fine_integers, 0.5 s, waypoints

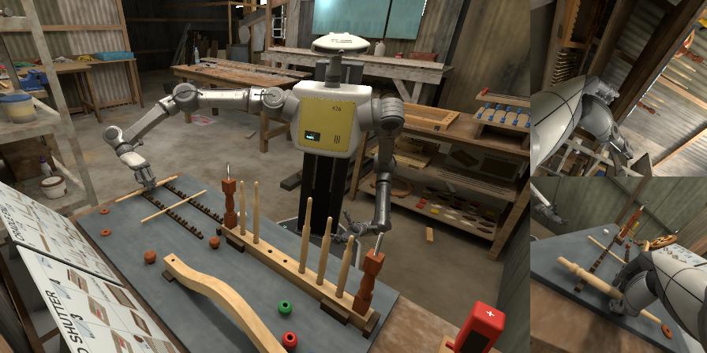R 526 -602 799, 10 27 -96, 34 90 29, 27, tips 15 29 134, 26 72 135, 7 72 136, -11 44 71. L 259 138 635, 32 -56 77, -84 22 50, 104, tips 9 10 133, 25 -112 135, 6 -113 135, -11 -113 131. Base. Camera 1268 165 1395, -82 -30 -49, -36 93 2
52635,-60172,79863,5494,30086,4425,2666,1503,2917,13428,2594,7160,13531,688,7246,13557,-1072,4361,7083,25948,13768,63464,7348,-578,11348,10370,877,991,13309,2489,-11246,13485,647,-11257,13531,-1136,-11328,13127,0,0,0

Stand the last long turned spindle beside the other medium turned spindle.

52639,-60181,79576,5464,30015,4491,1600,1603,3417,13428,2594,6660,13531,688,6646,13557,-1070,4361,7092,25950,13845,63439,7343,-574,11347,10370,877,991,13309,2492,-11246,13485,646,-11257,13531,-1140,-11328,13127,-17,-11,6
